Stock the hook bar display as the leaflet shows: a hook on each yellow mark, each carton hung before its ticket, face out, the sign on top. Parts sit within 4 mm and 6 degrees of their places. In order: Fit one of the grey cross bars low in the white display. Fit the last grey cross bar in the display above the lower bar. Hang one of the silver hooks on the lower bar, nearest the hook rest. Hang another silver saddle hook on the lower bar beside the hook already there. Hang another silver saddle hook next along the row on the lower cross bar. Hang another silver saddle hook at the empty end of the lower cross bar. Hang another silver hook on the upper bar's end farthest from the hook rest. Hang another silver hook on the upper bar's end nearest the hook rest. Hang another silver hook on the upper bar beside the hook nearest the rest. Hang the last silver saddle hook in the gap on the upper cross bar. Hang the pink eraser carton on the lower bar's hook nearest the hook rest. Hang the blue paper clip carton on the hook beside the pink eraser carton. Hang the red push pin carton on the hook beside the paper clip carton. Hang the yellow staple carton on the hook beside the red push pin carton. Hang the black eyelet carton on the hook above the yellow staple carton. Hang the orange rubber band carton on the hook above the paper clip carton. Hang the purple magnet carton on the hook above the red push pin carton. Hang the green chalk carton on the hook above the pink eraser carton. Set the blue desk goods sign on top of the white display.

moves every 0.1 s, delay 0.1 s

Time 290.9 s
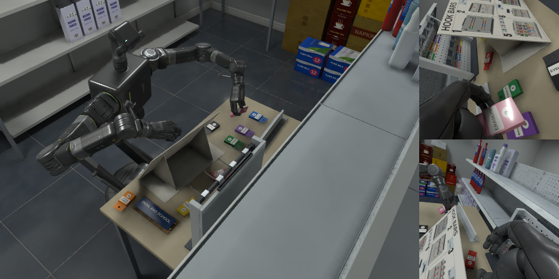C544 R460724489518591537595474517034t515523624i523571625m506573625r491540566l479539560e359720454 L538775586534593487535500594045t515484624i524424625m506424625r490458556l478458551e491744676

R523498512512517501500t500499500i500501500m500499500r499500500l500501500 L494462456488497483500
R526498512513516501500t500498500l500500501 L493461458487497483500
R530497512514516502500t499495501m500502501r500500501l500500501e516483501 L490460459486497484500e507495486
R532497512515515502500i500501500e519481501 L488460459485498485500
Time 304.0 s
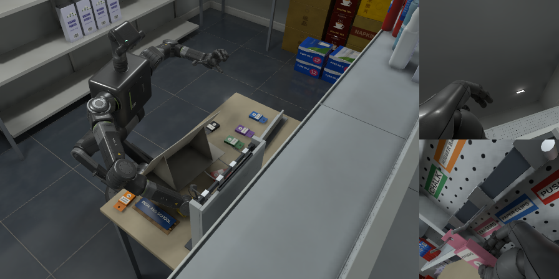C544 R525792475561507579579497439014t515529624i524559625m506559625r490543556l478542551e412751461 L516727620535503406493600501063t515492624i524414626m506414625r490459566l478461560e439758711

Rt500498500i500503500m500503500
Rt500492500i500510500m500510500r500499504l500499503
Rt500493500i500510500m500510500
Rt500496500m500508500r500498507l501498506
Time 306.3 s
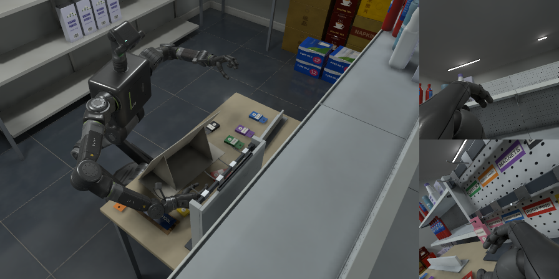C544 R488784472553523582584472454034t515523624i524571625m506571625r490541566l479539559e382740451 L529741621554540426449586509063t515492624i524414626m506414625r490459566l478461560e435763710

R473456502495493481500e476490500 L525521498507487515500
R479452501496492481500e484490500 L527521497507487515500
R482452500497492481500 L527521496506487515500
R481449499496492481500 L528522496506487515500
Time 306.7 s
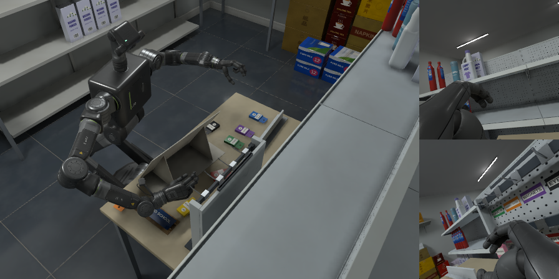C544 R477767473550516585578448464034t515523624i524571625m506571625r490541566l479539559e371736451 L539750620556557440432573506063t515492624i524414626m506414625r490459566l478461560e444770704

R480449498495492482500 L528523496506487515500
R477448498493491483500 L528523496506487515500
R473449498491491484500 L527523495505487515500
R470450498489492486500 L527523495506486515500
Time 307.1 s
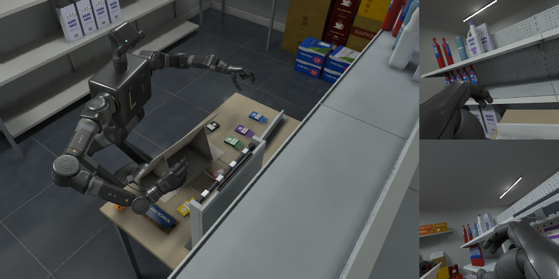C544 R469747473544512589566428478034t515523624i524571625m506571625r490541566l479539559e365734452 L550760619551573454418557498063t515492624i524414626m506414625r490459566l478461560e457771698

R468454498488493487500 L527523494506486515500
R470461498489494489500 L526523494506486514500
R475470499491496492500 L525523493505487514500
R485482500494498495500 L524522493505486514500
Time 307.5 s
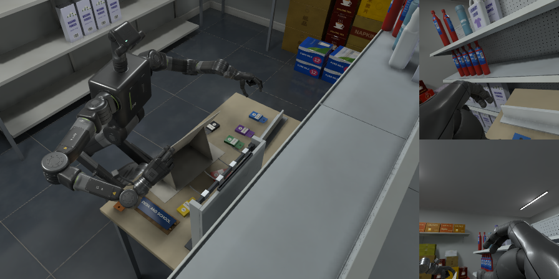C544 R456730472538520590554416495034t515523624i524571625m506571625r490541566l479539559e357732453 L560770617543585470409540485063t515492624i524414626m506414625r490459566l478461560e471774685

R493492500 L523522493506486514500
R499499500 L521521494506486513500
L520521494506486513500
L518520494506485513500
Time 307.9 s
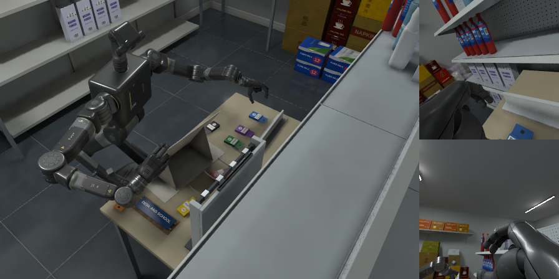C544 R454727471538522590552414499034t515523624i524571625m506571625r490541566l479539559e354732454 L569780615530594483408524470063t515492624i524414626m506414625r490459566l478461560e481775669

L515519494506485513500
L513518495507485512500
L510516495507485512500
L507515495507485512500
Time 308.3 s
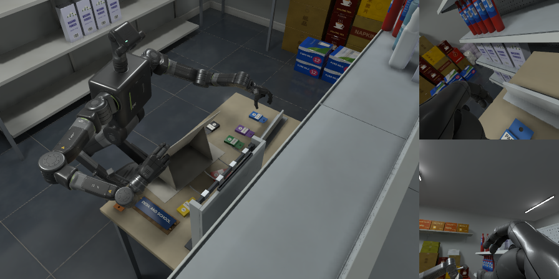C544 R454727471538522590552414499034t515523624i524571625m506571625r490541566l479539559e355732454 L574788612514599496413511453063t515492624i524414626m506414625r490459566l478461560e489772654

L505513495507485512500
L502512496507485511500
L499511497507485511500
L495510498508486511500
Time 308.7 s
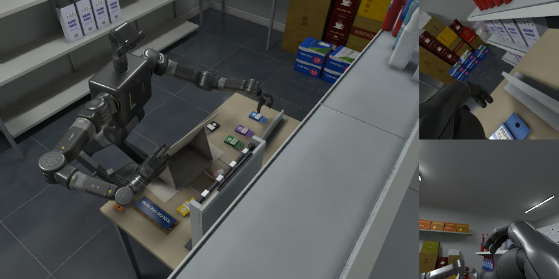C544 R454727471538522590552414499034t515523624i524571625m506571625r490541566l479539559e355732454 L576794610497600507423503436063t515492624i524414626m506414625r490459566l478461560e495766638

L493508497508486511500
L491505498507488509500
L492503499506490507500
L494502501504494504500
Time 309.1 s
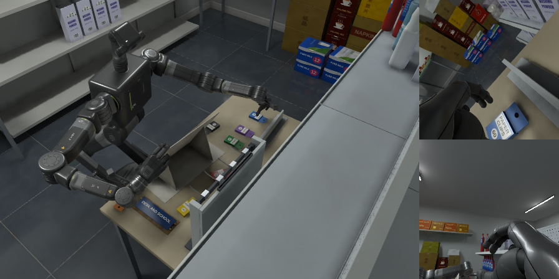C544 R454727471538522590552414499034t515523624i524571625m506571625r490541566l479539559e354732454 L572797609481597515436500423063t515492624i524414626m506414625r490459566l478461560e497758625

hold
hold
hold
hold
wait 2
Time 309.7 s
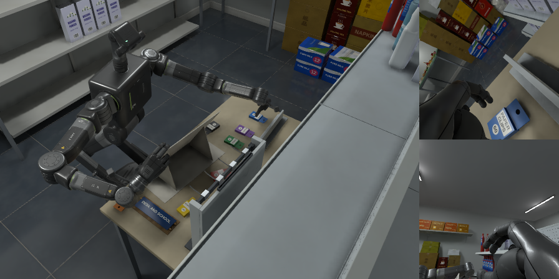C544 R454727471538522590552414499034t515523624i524571625m506571625r490541566l479539559e354732454 L571797609479596517439500421063t515492624i524414626m506414625r490459566l478461560e497756621

R499498503 L499499502
hold
hold
hold
L498509504
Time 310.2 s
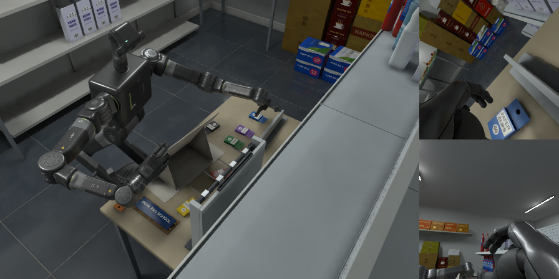C544 R454727472538522590552414499034t515523624i524571625m506571625r490541566l479539559e354732454 L571797610479596517439500421063t515492624i524414626m506414625r490459566l478461560e497756621

L497518507
L497523507499499501500
L498520505
L499517502
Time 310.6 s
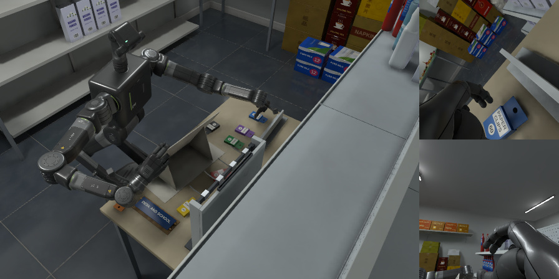C544 R454727472538522590552414499034t515523624i524571625m506571625r490541566l479539559e354732454 L570803611478596517439500421063t515492624i524414626m506414625r490459566l478461560e496759623

L499515501
L500509501
hold
hold
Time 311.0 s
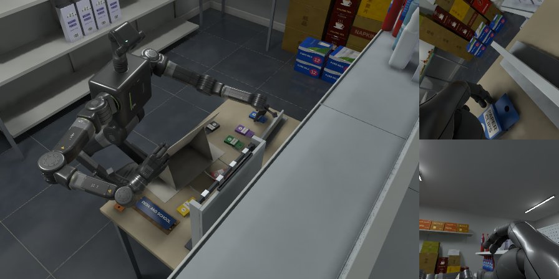C544 R454727472538522590552414499034t515523624i524571625m506571625r490541566l479539559e354732454 L570809612478596516439500421063t515492624i523415626m506414625r490459566l478461560e496761622

hold
Lt500497500i500502500m500503500
L499501501t500495500i500505500m500505500
Lm500505500
Lt500496500m500505500
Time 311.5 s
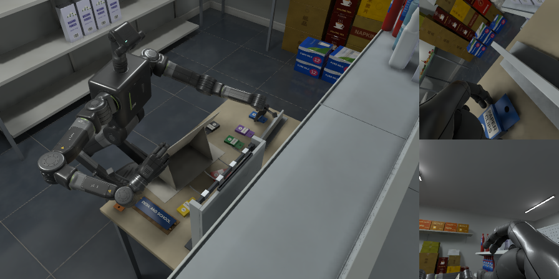C544 R454727472538522590552414499034t515523624i524571625m506571625r490541566l479539559e354732454 L570809612478596517439500421059t515490624i523415625m506417625r490459566l478461560e496761622

Lt500496500i500505500m500505500
Lt500496500m500505500
Lt500496500i501505500m500505500
Lt500501500m501500500
